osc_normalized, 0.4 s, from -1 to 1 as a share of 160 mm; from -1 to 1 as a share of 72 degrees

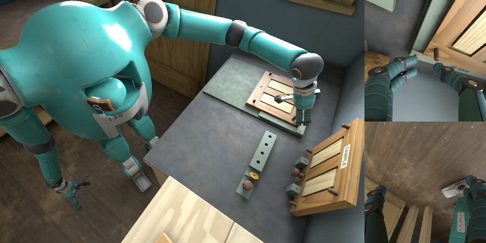R -34 -403 358, 23 4 -97, -78 61 -16, 126, tips 0 -75 146, 12 74 147, -12 74 147. L 595 445 934, 35 23 -91, -52 85 2, 26, tips 0 22 146, 12 -20 146, -12 -21 147. Base. Camera 540 -124 1461, -39 39 -83, 72 70 -1

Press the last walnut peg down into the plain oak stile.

[0.000, 0.000, 0.000, 0.000, 0.000, 0.000, -1.00, 0.000, 0.000, 0.000, 0.000, 0.000, 0.000, 0.000, 0.000, 0.000, 0.007, -0.006, -0.073, 0.000, 0.000, 0.000, 0.59, 0.000, 0.000, 0.000, 0.000, 0.000, 0.000, 0.000, 0.000, 0.000, 0.000, 0.000, 0.000]
